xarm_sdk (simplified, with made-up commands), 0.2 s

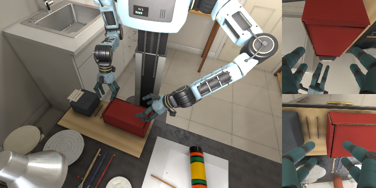R 353 -151 154, 31 6 -95, 9 99 10, 50, tips 18 -33 131, 19 33 132, -19 33 131, -19 -33 132. L 396 48 162, -6 -71 -71, 100 -10 0, 86, tips 19 51 131, 19 -52 131, -19 -52 131, -19 52 131. Base. Camera 827 102 785, -64 -11 -76, -21 98 4
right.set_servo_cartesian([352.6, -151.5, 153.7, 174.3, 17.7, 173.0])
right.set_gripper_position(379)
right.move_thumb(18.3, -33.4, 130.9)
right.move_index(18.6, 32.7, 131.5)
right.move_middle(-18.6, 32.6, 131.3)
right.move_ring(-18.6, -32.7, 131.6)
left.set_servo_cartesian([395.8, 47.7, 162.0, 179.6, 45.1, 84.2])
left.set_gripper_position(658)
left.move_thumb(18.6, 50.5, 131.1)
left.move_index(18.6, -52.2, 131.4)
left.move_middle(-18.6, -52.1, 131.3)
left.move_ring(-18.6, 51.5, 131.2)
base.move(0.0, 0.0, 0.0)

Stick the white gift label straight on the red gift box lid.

right.set_servo_cartesian([346.9, -219.0, 151.2, 163.8, 13.1, 170.9])
right.set_gripper_position(393)
right.move_thumb(18.3, -34.1, 130.9)
right.move_index(18.6, 33.9, 131.4)
right.move_middle(-18.6, 33.7, 131.2)
right.move_ring(-18.6, -34.2, 131.6)
left.set_servo_cartesian([396.0, 47.2, 162.2, 179.6, 45.1, 84.2])
left.set_gripper_position(505)
left.move_thumb(18.6, 38.6, 131.1)
left.move_index(18.6, -41.2, 131.4)
left.move_middle(-18.6, -40.6, 131.3)
left.move_ring(-18.6, 40.0, 131.3)
